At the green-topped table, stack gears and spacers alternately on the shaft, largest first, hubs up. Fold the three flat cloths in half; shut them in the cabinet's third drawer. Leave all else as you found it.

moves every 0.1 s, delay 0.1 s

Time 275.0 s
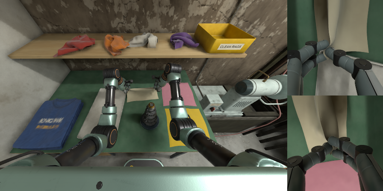C552 R527638379470591529505471596000t500487643i512497645m488501642e547613287 L472640373523591533503534406000t500492641i512482646m488480645e457618280 E500552

R501480507507500507500 L499482506508500494500
R501479508507500507500 L499481508508500494500
R501480508506500507500 L500481509508500494500
R501481508506500507500 L500481510507500495500
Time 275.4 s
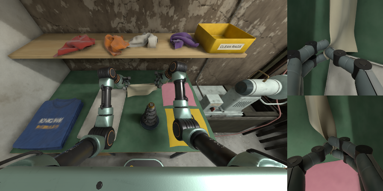C552 R527629382461584538509462592000t500487643i512497645m488501642e551613287 L472632376531584544506544411000t500492641i512482646m488480645e454619279 E500552

R501484506505500505500 L500484509506500496500
R501486506504500504500 L500486507505500497500
R500489504503500503500 L500489505504500497500
R500492502502500502500 L500492504503500498500
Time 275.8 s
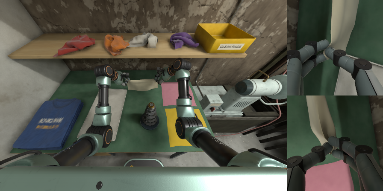C552 R528623386455578544512457589000t500487643i512497645m488501642e555613288 L472625380536578551509551415000t500492641i512482646m488480645e451619281 E500552

R500495501502500502500
R500497500501500501500
hold
hold
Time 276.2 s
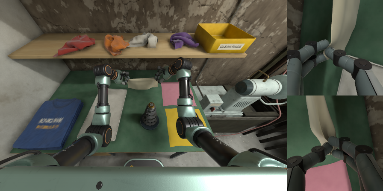C552 R527621386454576545512455589000t500487643i512497645m488501642e555613289 L472624381537577552510553416000t500492641i512482646m488480645e450618281 E500552

L500498499
hold
hold
hold
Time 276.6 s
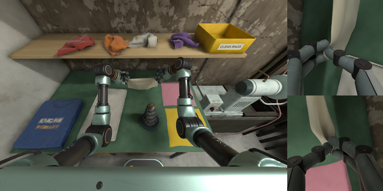C552 R527621386454576545512455589000t500487643i512497645m488501642e555612289 L472624381537577552510553416000t500492641i512482646m488480645e450618281 E500552

hold
hold
hold
hold
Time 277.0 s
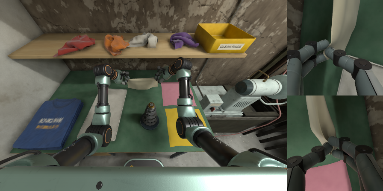C552 R527621386454576545512455589000t500487643i512497645m488501642e555612289 L472624381537577552510553416000t500492641i512482646m488480645e450618281 E500552

hold
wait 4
R501502497 L500502498
R500504496 L500504496
R500507495500500499500 L500507494
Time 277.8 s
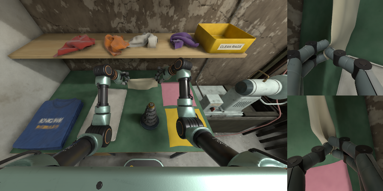C552 R528622386454576545512455589000t500487643i512497645m488501642e555613288 L472625381537577552510553416000t500492641i512482646m488480645e450618281 E500552

R500509493 L500509493
R500512491 L500512491
R500514489499500499500 L501513489499499501500
R500514488 L501514488
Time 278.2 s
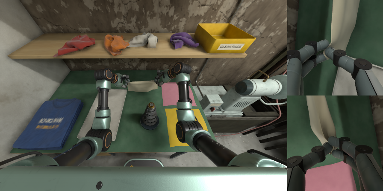C552 R528627383455577545512456589000t500487643i512497645m488501642e555615285 L472630378537577552510552415000t500492641i512482646m488480645e451621277 E500552

R500513488 L500513488
R499513487 L500513487
R499512486 L500513486
R500511486 L500511486
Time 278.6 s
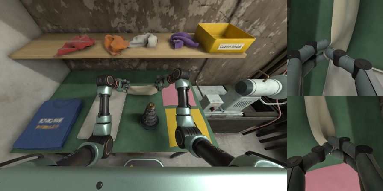C552 R527633378455578544512456589000t500487643i512497645m488501642e554620280 L472636373536578552510552415000t500492641i512482646m488480645e452624271 E500552

R500512485 L500511485
R500511485 L500511485
R500511485 L500512485
R500511485 L500511485
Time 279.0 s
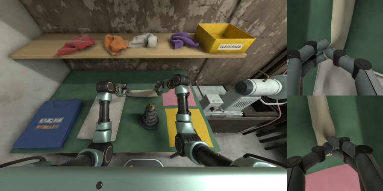C552 R527639372455578544511456589000t500487643i512497645m488501642e554624273 L472641367536578552510552415000t500492641i512482646m488480645e453628264 E500552

R500511484 L500511485
R500511485 L500511485
R500511485 L500511485
R500511485 L500510485
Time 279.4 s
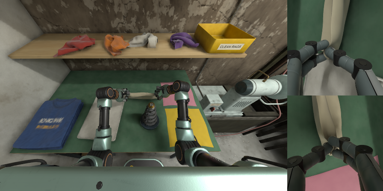C552 R527644366455578544511456589000t500487643i512497645m488501642e553627266 L472647360536578552510552415000t500492641i512482646m488480645e453630257 E500552

R500511485 L500511485
R500510485 L499511485
R500510485 L499511485
R500509486 L500509487
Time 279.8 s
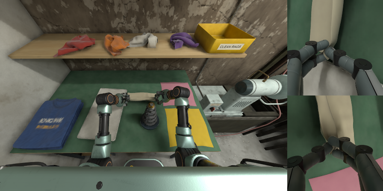C552 R527649359455578544511456589000t500487643i512497645m488501642e552629259 L472652354536578552510552415000t500492641i512482646m488480645e454632249 E500552

R500507489 L501506489
R500505492 L500505492
R500504494 L500504494
hold
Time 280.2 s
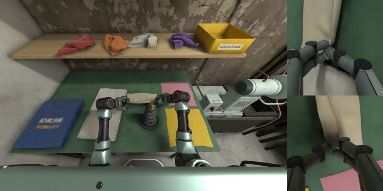C552 R527653355455578544511456589000t500487643i512497645m488501642e552631254 L472655350536578552510552415000t500492641i512482646m488480645e454632244 E500552

R500500498 L500500498
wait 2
R500498499t500514494 L500498499
R500497499t500507496i500498497m500502500 L500497499t500501498i500509497m500504499
R500496499t500494500i500517501m500516503 L500496499t500521504i500498500m500497501
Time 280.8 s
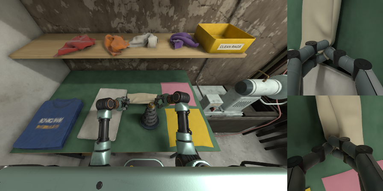C552 R527653355455578544511456589000t500487643i512497645m488501642e552631253 L472655350536578552510552415000t500492641i512482646m488480645e454633243 E500552

Rt500485502i500525502m500525504 Lt500532505i500491501m500492502
R500497500t500482503i500527502m500523503 L500497500t500531504i500488501m500491502
R500496500t500488503i500521502 L500497500t500522501
R500497499t500495501i500511501 L500497499t500510500
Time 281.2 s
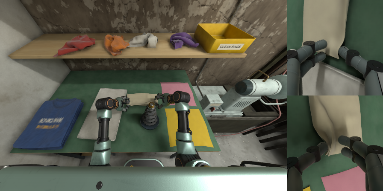C552 R527652355455578544511456589027t500476645i512517646m488521646e552631253 L472654350536578552510552415026t500519645i512476646m488475646e454632244 E500552

R500497499i500505500 L500497499t500507501
R499497499 L500497499t500505501
R499496499 L500497499
Lt500503501
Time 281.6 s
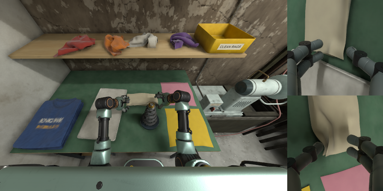C552 R527651355455578544511456589040t500471646i512528647m488528646e552631253 L472653350536578552510552415039t500529645i512472646m488472646e455632244 E500552

hold
hold
R503497499t500498500i500502500m500502500 L497497499t500504500i500498500m500498500
R506495499t500492500i500508500m500508500 L494495499t500511500i500492500m500492500
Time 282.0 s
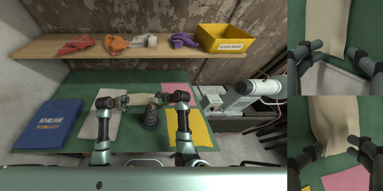C552 R527650355455578544511456589040t500471646i512528647m488528646e551631254 L472653350536578552510552415041t500530646i512472646m488472646e455632244 E500552

R509493500 L491492499t500508500
R512490500 L489490499t500504500
R514487499 L486487499t500499500
R516484499i500501500 L484484499
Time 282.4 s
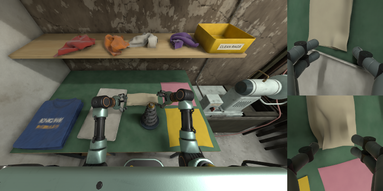C552 R532647355455578544511456589055t500463646i512535647m488535646e556631255 L468649350536578552510552415057t500538646i512464646m488465646e450633245 E500552

R517481499 L483481500
R518479500 L482479500
R516479500 L484479500
R513481499 L486481500
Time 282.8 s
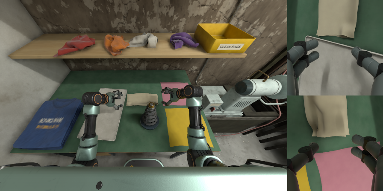C552 R540639355455578544511456589056t500463646i512536647m488535646e566630258 L460641350536578552510552415056t500537646i512464646m488464646e438632248 E500552

R511483499 L489482501
R509485499 L492485501
R506488499 L494489501
R504491500 L495492500
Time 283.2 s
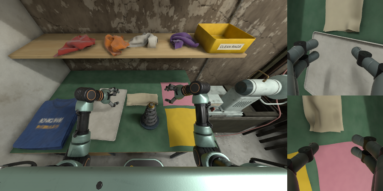C552 R544632355455578544511456589056t500463646i512536647m488535646e573629261 L455634350536578552510552415056t500537646i512464646m488464646e429631252 E500552

R502495500 L498495499
hold
hold
hold
B494497500
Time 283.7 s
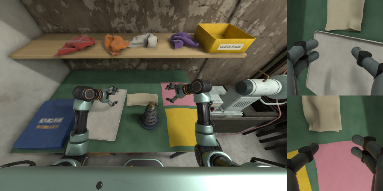C552 R545630355455578544512456589056t500463646i512536647m488535646e575628262 L455633350536578552510552415056t500537646i512464646m488464646e427630253 E500552

B484491500
B472484500
L502496495 B462479500
B454475500
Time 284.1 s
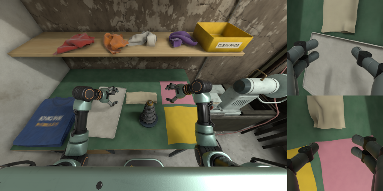C552 R545631354455578544511457589056t500463646i512536647m488535646e576628260 L455633349536578551510552415056t500537646i512464646m488464646e428630251 E500552

B450472500
B447470500
B447471500
B448472500
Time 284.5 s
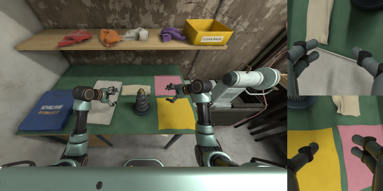C551 R545630355455578544511456589056t500463646i512536647m488535646e575628262 L454633351536578552510552415056t500537646i512464646m488464646e426630254 E500552

B454475500
B459477500
B469482500
B480489500
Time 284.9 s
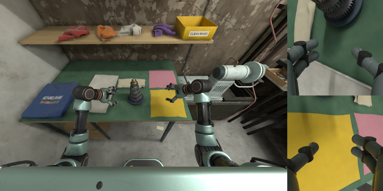C551 R545630356455578544512456589056t500463646i512536647m488535646e575628263 L454633351536578552510552415056t500537646i512464646m488464646e426630254 E500552

B491495500
B496493500
R498500501 B495483499
B489469497
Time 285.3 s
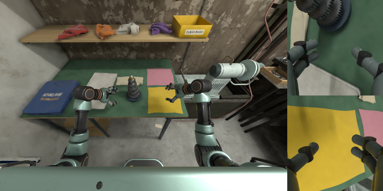C551 R545630355455578544511456589056t500463646i512536647m488535646e576628263 L455633351536578552510552415056t500537646i512464646m488464646e427630254 E500552

B484456496
B482449495
B481447495
B482451496
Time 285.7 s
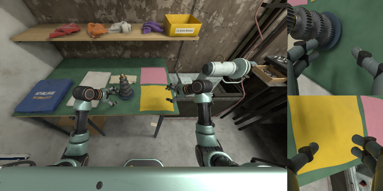C552 R545630355455578544511456589056t500463646i512536647m488535646e576628262 L455633350536578552510552415056t500537646i512464646m488464646e427630253 E500552

B485458497
B489468497
B494482498
hold
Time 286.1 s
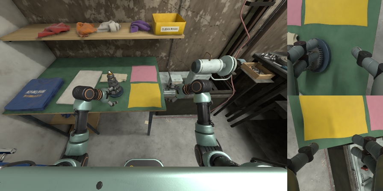C551 R544631355455578544512456589056t500463646i512536647m488535646e574628263 L454633351535578552510552415056t500537646i512464646m488464646e426630254 E500552

hold
hold
hold
hold
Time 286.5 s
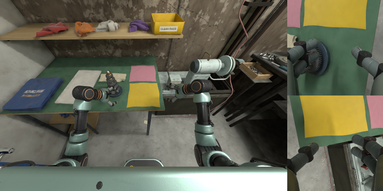C552 R545630355455578544511456589056t500463646i512536647m488535646e576628262 L455633351536578552510552415056t500537646i512464646m488464646e427630253 E500552

hold
hold
hold
R498500502499500499500 L502500503499500500500
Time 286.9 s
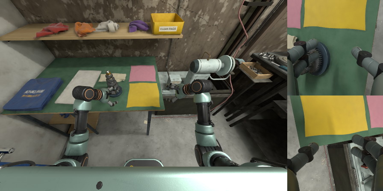C552 R545630355455578544512456589056t500463646i512536647m488535646e575628262 L454633351536578552510552415056t500537646i512464646m488464646e426630253 E500552

R496501504498500497500 L506500507498500501500
R494502507498500496500 L510500511496500502500
R492503510497500494500 L513502514494500502500
R490505512495501492500 L515503517493500502500
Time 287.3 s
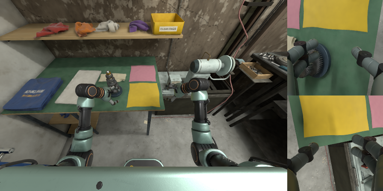C552 R543631357458580542510458590056t500463646i512536647m488535646e570627265 L457633354535580549509549413056t500537646i512464646m488464646e433630258 E500552

R488506514494501492500 L517504519492500502500
R486508516494500490500 L518506521491501503500
R486510517494500489500 L518508522490501504500
R486512517493501489500 L517510522489500505500
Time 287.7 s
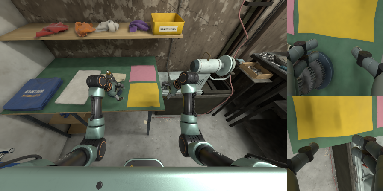C552 R538635363469588535505465593056t500463646i512536647m488535646e556623274 L464636362532587538507538408056t500537646i512464646m488464646e446625271 E500552

R488513517492501489500 L515511520489500506500
R489514517491500490500 L514512518490500508500
R490515517490500492500 L513513517490500510500
R492515514491500494500 L511514514491500510500
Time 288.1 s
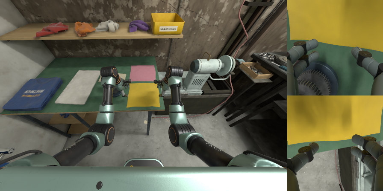C552 R533641371484596523501477597056t500463646i512536647m488535646e546615283 L471642371524594523504522403056t500537646i512464646m488464646e455616284 E500552

R493514512492500494500 L508514512492500509500
R494513510493500495500 L506512509494500508500
R495511508495500496500 L504510506495500506500
R497508505496500497500 L503508504496500504500
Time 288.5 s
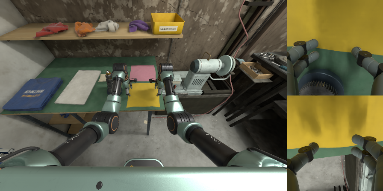C552 R530649377492599509499490600056t500463646i512536647m488535646e544606293 L474649376510599510501509400056t500537646i512464646m488464646e460606293 E500552

R498505503497500498500 L502505502497500503500
R500502501 L501502500
hold
hold
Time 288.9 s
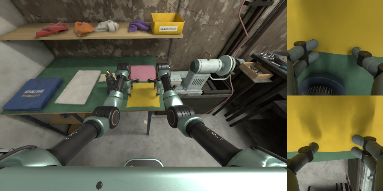C552 R529652379496600505499495600056t500463646i512536647m488535646e543601297 L475652378505600504501504400056t500537646i512464646m488464646e461601296 E500552

hold
L500499499
hold
R500501499 L500500499500500501500
R501503499500500499500 L500502499
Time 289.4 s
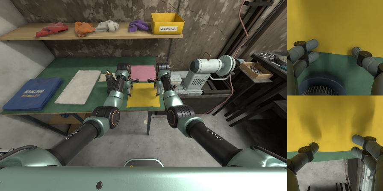C552 R529652379496600505499495600056t500463646i512536647m488535646e544601297 L475652378505600505501505400056t500537646i512464646m488464646e461601296 E500552

R501504499499500498500 L500504499499500501500
R501505499498500498500 L500506499498499502500
R502506498 L500507499
R503506498499500498500 L501506498499500502500
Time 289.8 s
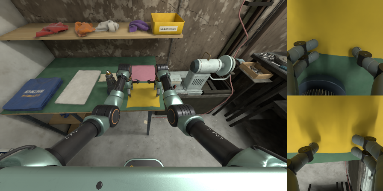C552 R530654379498600503499497600056t500463646i512536647m488535646e544599298 L475654378503600503502503400056t500537646i512464646m488464646e461600297 E500552

R502505499 L500504498
R500503499499500499500 L500502499499500501500
hold
L500500499
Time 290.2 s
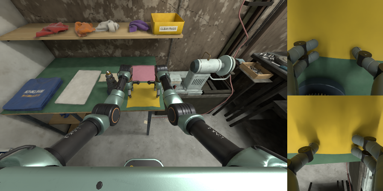C552 R530656379500600501499499600055t500463645i512536647m488535646e544598299 L475656378501600501502501400056t500537646i512464646m488464646e461599299 E500552

hold
hold
R500501499 L500501499
R500502499 L500502499
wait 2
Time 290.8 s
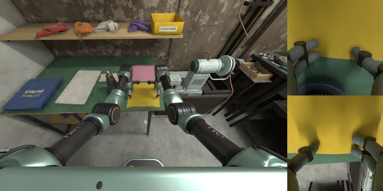C552 R530656379500600501499499600056t500463645i512536647m488535646e544597300 L475657378501600501502501400056t500537646i512464646m488464646e461598299 E500552

Rt500505500i500495500m500496500 Lt500495500i500505500m500505500
hold
Ri500495500m500496500
Rt500505500i500495500m500496500 Lt500499500i500505500m500505500
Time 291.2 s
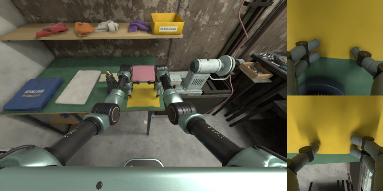C552 R530656379500600501499499600051t500464645i512532647m488533646e544597300 L475657379501600501502501400052t500536646i512468646m488467646e461598300 E500552

Rt500505500i500495500m500496500 Li500505500m500505500
Rt500501500i500495500m500496500
Ri500495500m500496500 Li500504500m500505500
Ri500495500m500496500 Lt500499500i500504500m500505500
Rt500501500i500495500m500496500 Lt500499500i500504500m500505500
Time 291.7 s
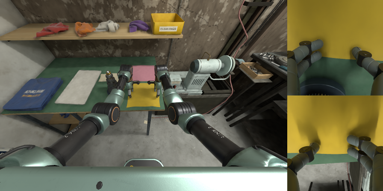C552 R530656379500600501499499600046t500464646i512527647m488528646e544597300 L475657379501600501502501400049t500537646i512473646m488469647e461598300 E500552

Rt500501500i500495500m500496500 Lt500499500i500504501m500505500
Ri500495500m500496501 Lt500499500i500504501m500506500
Rt500501500i500494500m500496501 Li500505500
Ri500494500m500495500 Lt500499500i500506500
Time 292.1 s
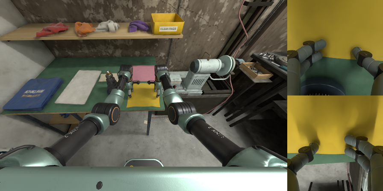C552 R530656379500600501499499600044t500463646i512523647m488524647e544597300 L475656379501600501502501400047t500538646i512478647m488470647e461598299 E500552

Rt500501500i500494500m500494500 Li500506500m500501500
Rt500501500i500493500m500494500 Li500506500
Ri500493499m500494500 Li500506500
R500503497i500497499m500494500 Li500506500
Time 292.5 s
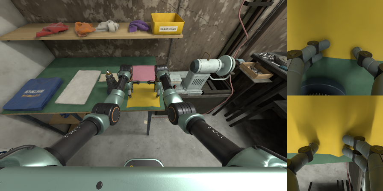C552 R530656379500600502499498600040t500462646i512520648m488519647e544597300 L475656379501600502502502400043t500538646i512484647m488470647e461598299 E500552

Rm500493500 Li500506500
Rm500493499 Li500507499m500502499
Rt500505499i500495498m500494497 Lt500496499i500505498m500504499
Rt500514497i500489496m500488495 Lt500487497i500511495m500510497
Rt500522495i500484494m500483493 Lt500479495i500516493m500516496
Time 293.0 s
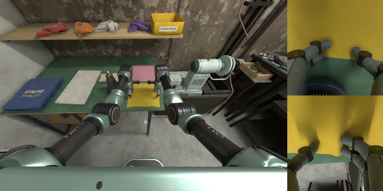C552 R531656379500600502499498600036t500463646i512517647m488516647e544598299 L475656379501600502502502400040t500537646i512487648m488472647e461598299 E500552

Rt500522494i500485494m500485494 Lt500477494i500516493m500517495
Rt500518495i500488496m500488496 Lt500483495i500513495m500515496
Rt500511497i500491498m500491498 Lt500489497i500510497m500512497
Ri500492499m500492498 Lt500492499i500508499m500509499
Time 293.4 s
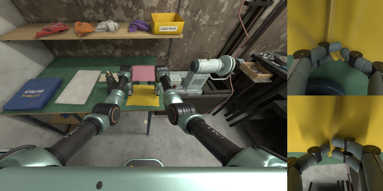C552 R530657379500600501499499600000t500484640i512501641m488500641e544598299 L475657378501600501502501400002t500515640i512504640m488489642e461598299 E500552

Rt500509498i500491498m500491497 Lt500493499i500508499m500507499
Rt500510497i500491497m500490497 Lt500493498i500508498m500506499
Rt500511496i500490496m500490496 Lt500491497m500507498
Rt500512496i500490496m500489496 Lt500490496m500507498
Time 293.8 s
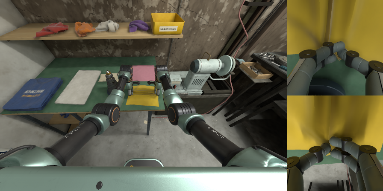C552 R530657379500600501499499600000t500484642i512499643m488498643e544598299 L475657378501600501502501400000t500512641i512508642m488496642e461598299 E500552

hold
Rt500513495i500490495m500489495 Lt500490496m500507498
Rt500514495i500489495m500489495
Rm500488495 Lm500508497
Rt500514494 Lt500489496
Rt500515494i500488494m500488494
Rm500488493 Lt500489495
Lm500509497
Rt500516493 Lm500509496
